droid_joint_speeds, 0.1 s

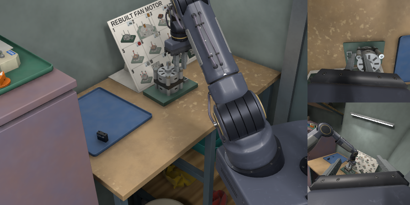R joints 11 -26 5 119 71 62 63, 349 -121 489, 55 83 -7, 78 -48 39, 110. L joints -7 42 -5 79 -19 61 -147, 555 204 114, 0 0 -100, -35 94 0, 24. Torso joints 569. Base. Camera -668 588 857, 80 -18 -58, -25 -97 -5

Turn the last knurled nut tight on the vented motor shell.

[0.00, 0.00, 0.00, 0.00, 0.00, 0.00, 0.00, 0.00, -0.14, 0.01, -0.22, -0.01, 0.16, -0.02, 0.89, 0.72, 0.000, 0.000, 0.000, 0.00]
